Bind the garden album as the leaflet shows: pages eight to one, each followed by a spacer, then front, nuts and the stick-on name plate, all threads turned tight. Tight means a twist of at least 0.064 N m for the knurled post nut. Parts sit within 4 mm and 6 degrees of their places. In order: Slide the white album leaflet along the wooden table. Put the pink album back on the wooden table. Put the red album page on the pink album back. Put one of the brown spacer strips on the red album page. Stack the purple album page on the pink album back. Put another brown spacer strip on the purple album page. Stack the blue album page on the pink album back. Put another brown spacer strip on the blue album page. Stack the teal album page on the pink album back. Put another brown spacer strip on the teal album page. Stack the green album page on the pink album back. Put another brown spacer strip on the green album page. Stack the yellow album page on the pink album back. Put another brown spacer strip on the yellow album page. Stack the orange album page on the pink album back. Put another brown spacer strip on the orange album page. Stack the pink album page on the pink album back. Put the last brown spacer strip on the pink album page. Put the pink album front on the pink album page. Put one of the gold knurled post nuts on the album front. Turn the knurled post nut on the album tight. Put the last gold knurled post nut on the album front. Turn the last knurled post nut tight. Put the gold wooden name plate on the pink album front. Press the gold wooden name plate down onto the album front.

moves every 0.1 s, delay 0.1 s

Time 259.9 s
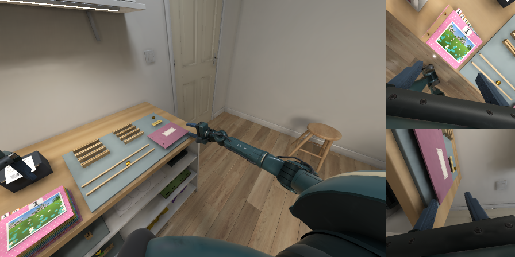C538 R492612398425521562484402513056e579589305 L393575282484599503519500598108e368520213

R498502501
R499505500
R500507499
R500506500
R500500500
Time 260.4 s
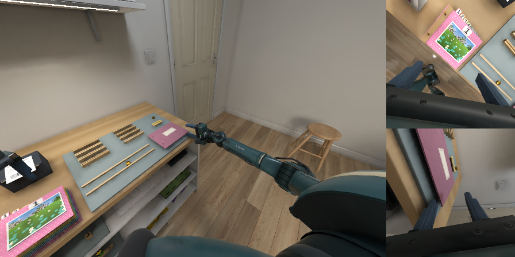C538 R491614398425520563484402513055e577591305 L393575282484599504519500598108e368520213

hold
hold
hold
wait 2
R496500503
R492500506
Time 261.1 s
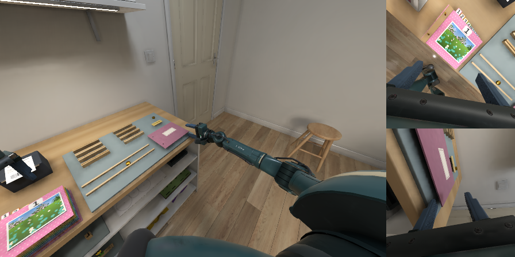C538 R491614399425521563484402513056e577591305 L393575282484599504519500598108e368520213

R490500507
R492500507
R494500504
hold
hold
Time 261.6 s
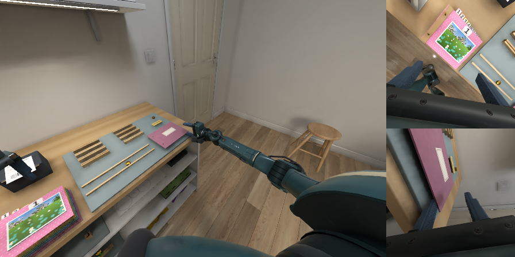C538 R487614401425521563484402513056e573591307 L393575282484599503519500598108e368520213

hold
R500500500500500500460
R500500500500500500460
R500500500500500500460
R500500500500500500460
R500500500500500500466
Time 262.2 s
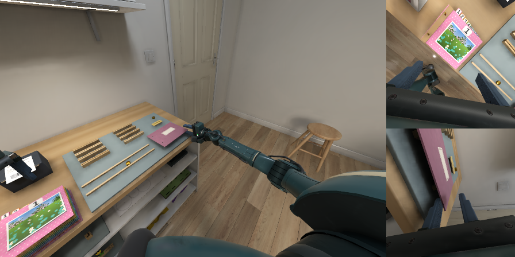C538 R487614401425521563484402513029e573591307 L393575282484599503519500598108e368520213

hold
hold
hold
hold
hold
R500492500502500503500
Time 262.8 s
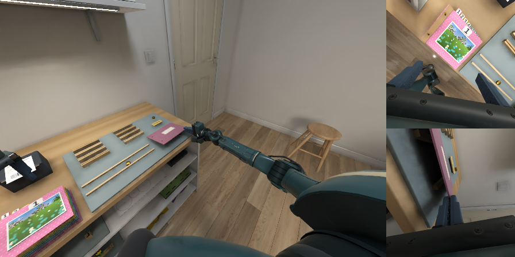C538 R487614401425521563484402513002e573591307 L393575282484599503519500598108e368520213

R499480500505500507500
R496471493508501510500
R493470482509503510500
R489477472507505507500
R486486466504506504500
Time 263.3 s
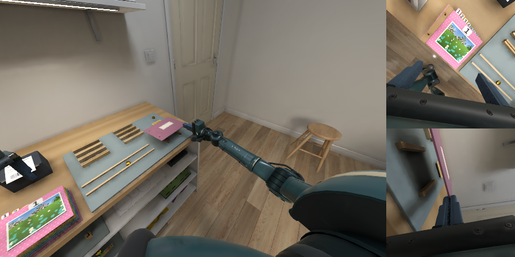C538 R485603396425504566497400503002e574596301 L393575282484599503519500598108e368520213

R485495463502506502500e524480509
R485500458501507501500
R482501453500508501500
R481500451500508500500
R481501452501508500500
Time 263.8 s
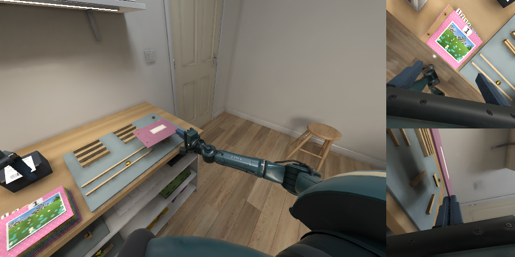C538 R477601375435501576500400501002e581592302 L393575282484599503519500598108e368520213

R485500460501507501500
R488499469501505501500
R493499482500503501500
hold
hold
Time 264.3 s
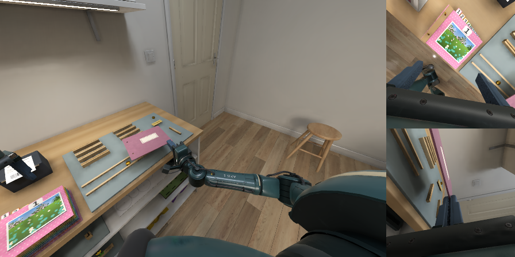C538 R471601358442501582500400501002e576598298 L393575282484599503519500598108e368520213

hold
hold
hold
B499501501
B497504503
B494509506
